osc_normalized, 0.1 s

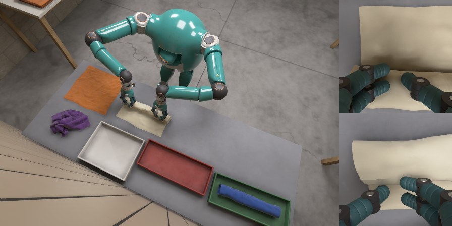R 528 -135 55, 26 0 -96, 1 100 1, 12, tips 0 -16 146, 12 13 146, -12 14 146. L 527 94 55, 25 0 -97, -3 -100 0, 13, tips 0 16 145, 12 -15 147, -12 -14 146. Base. Camera 929 320 1116, -39 -15 -91, -40 91 2

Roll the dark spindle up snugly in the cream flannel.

[0.009, 0.003, 0.000, 0.000, 0.000, 0.000, 0.78, 0.000, 0.000, 0.000, 0.000, 0.000, 0.000, 0.000, 0.000, 0.000, 0.011, 0.003, 0.000, 0.000, 0.000, 0.000, 0.79, 0.000, 0.000, 0.000, 0.000, 0.000, 0.000, 0.000, -0.006, 0.009, 0.000, 0.000, 0.000]
